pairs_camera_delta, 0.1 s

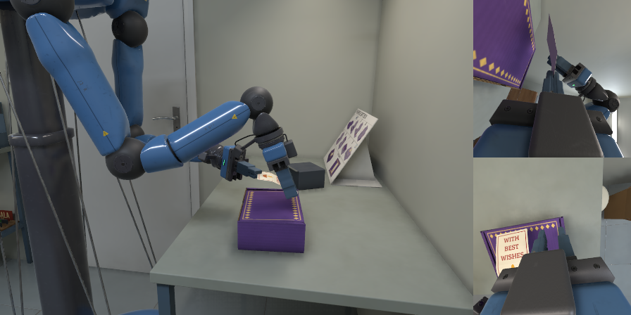R 129 79 776, 38 91 18, -11 24 -97, 25. L 51 43 882, 64 28 -72, 13 -96 -25, 0. Base. Camera 412, 0 -97 -24

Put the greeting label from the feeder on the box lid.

R: position x=+0 y=+0 z=+0 | L: position x=-6 y=+4 z=-16 rotation rx=-0.1 ry=+0.8 rz=+0.3 | base forward=+0 left=+0 turn_left=+0.0
